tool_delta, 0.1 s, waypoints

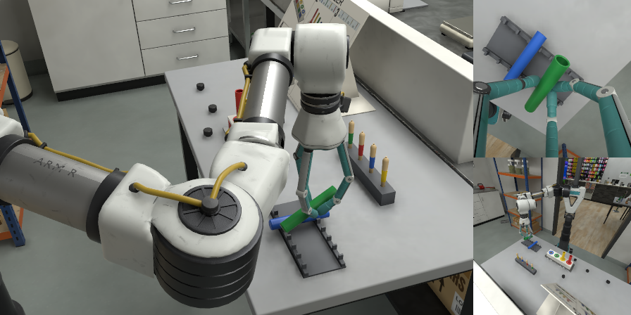R 102 588 695, -1 100 -1, 40 -1 -92, 13, tips 0 -26 201, 6 3 199, -6 3 200. Base. Camera 679, -4 56 83, 100 6 0

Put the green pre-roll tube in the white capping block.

R512392469507552472487t500507498i499496499m501495498 B500500500
